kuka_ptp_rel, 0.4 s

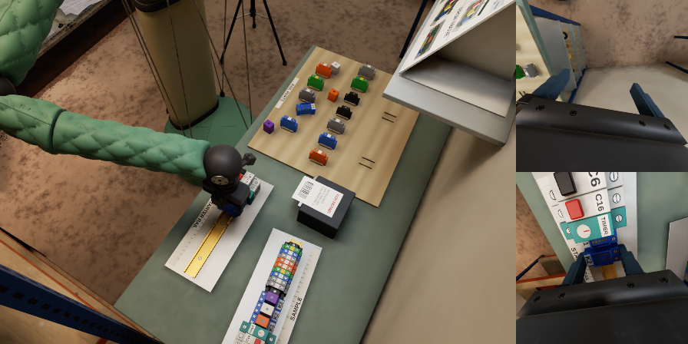R joints 55 61 -75 103 -110 78 -67, 710 -399 48, 0 -1 -100, 95 32 0, 57. L joints 6 106 -25 128 91 -65 34, 498 548 253, 0 0 -100, 0 100 0, 110. Torso joints 866. Base. Camera 1075 -625 953, -37 34 -86, 67 74 0

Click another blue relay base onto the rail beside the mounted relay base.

R: PTP_REL {A1 -1.18, A2 -0.77, A3 -0.51, A4 -1.39, A5 -0.99, A6 -1.52, A7 -0.27}
R: GRIP(48.6)
L: PTP_REL {A1 -0.05, A2 -0.07, A3 0.10, A4 -0.02, A5 -0.02, A6 -0.10, A7 0.02}
